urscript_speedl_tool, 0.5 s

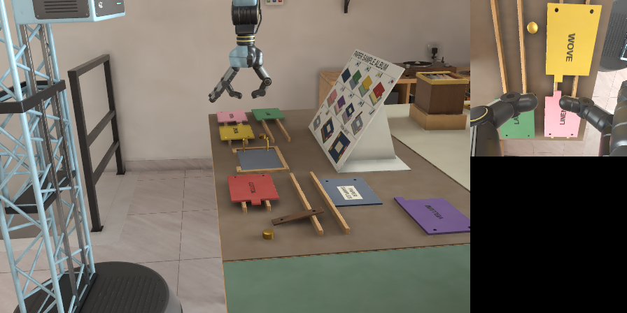R 28 335 1525, -1 100 -1, -100 -1 -6, 30, tips 0 -28 158, 30 117 164, 0 26 160, -30 118 163. Camera 448, -1 34 94, 100 3 0

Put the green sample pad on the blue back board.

speedl(in_tool([-0.106, -0.036, 0.068, 0.00, 0.00, 0.00]), a=5)
rq_move(205)
set_thumb([0.000, 0.000, 0.000])
set_index([0.000, 0.005, -0.003])
set_middle([0.000, 0.000, 0.000])
set_ring([0.000, 0.000, 0.000])
